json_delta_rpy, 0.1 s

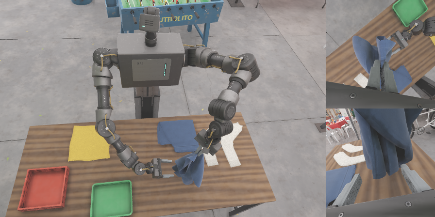R 565 93 960, 1 95 -31, 100 -1 0, 81. L 618 182 1319, 9 -26 -96, -79 -61 9, 5. Base. Camera 978 -104 2239, -56 13 -82, 12 99 8

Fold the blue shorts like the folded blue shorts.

{"right": {"position": {"x": 0.1, "y": 8.3, "z": -1.2}}, "left": {"grip": 0.02}}
